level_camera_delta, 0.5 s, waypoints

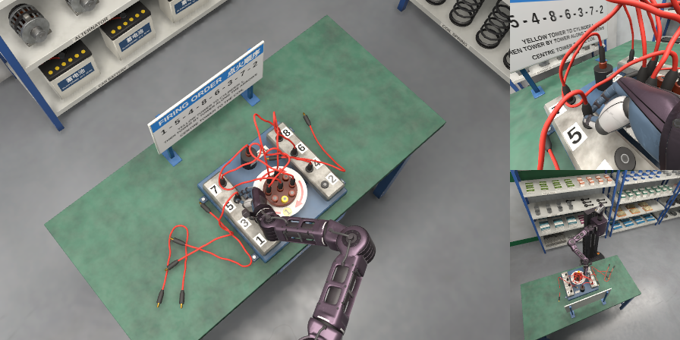R -31 1645 571, -69 69 21, 32 4 95, 1, tips 15 29 103, 13 49 104, 6 38 52, -9 36 47, -18 35 43. Base. Camera 1744, 1 93 38, 100 -1 0

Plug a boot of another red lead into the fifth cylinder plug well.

R500516497499500499499t501521491i504481491m500500500r500500500l501499501 B500500500
